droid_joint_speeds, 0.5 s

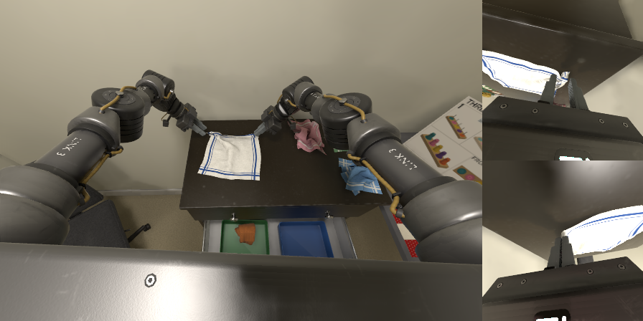R joints 76 -2 -117 22 -42 47 41, 676 -47 429, -3 58 -82, -100 -6 0, 2. L joints 75 10 -111 18 -54 51 24, 680 198 430, 1 -58 -82, 100 3 0, 24. Torso joints 934. Base. Camera 121 1 1053, 54 2 -84, 4 -100 0

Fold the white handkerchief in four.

[0.00, 0.00, 0.00, 0.00, 0.00, 0.00, 0.00, 1.00, -0.07, -0.08, -0.40, -0.11, 0.54, 0.27, 0.46, 0.78, 0.000, 0.000, 0.000, 0.000]
